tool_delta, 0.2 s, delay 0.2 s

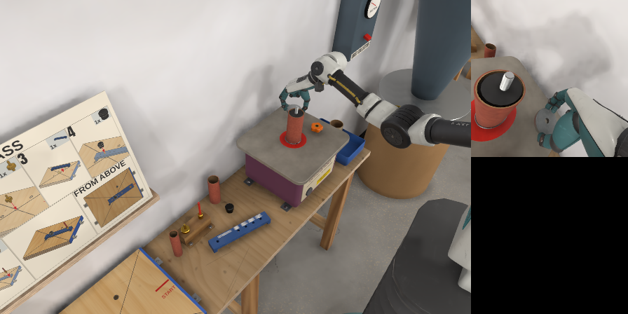R 196 851 1077, 0 100 1, -94 0 35, 47, tips 15 15 124, 24 77 125, 6 78 125, -10 40 61, -21 39 55. Base. Camera 1099, -2 72 70, 100 2 0

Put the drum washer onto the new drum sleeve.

R509498397501501495485t501519497i499491499m500491497r500501496l500501497 B500500500
